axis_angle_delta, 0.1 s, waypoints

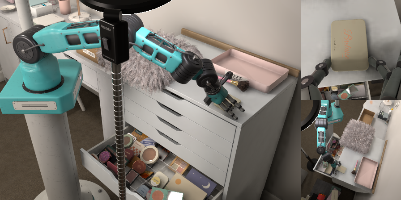R 726 -109 465, 43 36 -83, 64 -77 0, 63, tips 0 -42 122, 19 82 112, 0 36 123, -19 80 114. Camera 442 -1106 1193, 1 82 -58, 100 -1 0

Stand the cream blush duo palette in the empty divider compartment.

position: 0.3 0.2 1.8; rotation: 0.65 0.76 0.00 0.1; gripper: 4.8; thumb: 0.0 0.4 0.0; index: 0.0 -0.2 0.2; middle: 0.0 -0.5 0.0; ring: 0.0 0.1 -0.2
